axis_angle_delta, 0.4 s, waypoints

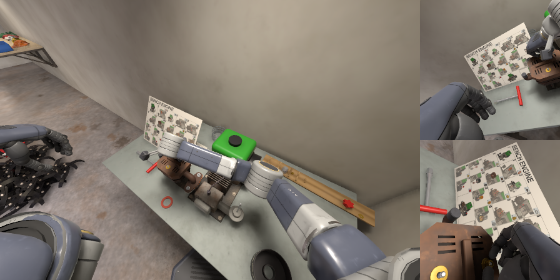R 495 182 186, 5 -13 -99, 93 37 0, 5, tips 18 33 106, 18 62 108, 7 43 73, -10 40 63, -22 39 58. L 297 436 412, 0 -1 -100, -99 17 0, 35, tips 15 -22 124, 21 -72 126, 4 -72 125, -13 -73 121, -28 -74 110. Base. Head 5 47. Camera 112 10 722, 68 5 -73, 8 -100 0

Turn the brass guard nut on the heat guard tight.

right position: 0.1 0.1 0.0; rotation: -0.01 0.00 1.00 44.2; gripper: 0.3; thumb: 0.0 0.2 0.0; index: 0.0 -0.4 0.0; middle: -0.1 0.0 0.1; ring: 0.0 0.0 0.2; little: 0.0 0.0 0.2
left position: 0.0 -0.1 0.0; rotation: 0.99 0.12 0.04 0.1; thumb: 0.0 0.0 0.1; index: 0.0 0.0 0.0; middle: 0.0 0.0 0.0; ring: 0.0 0.0 0.0; little: -0.1 0.1 0.0
base: 0.0 0.0 0.0
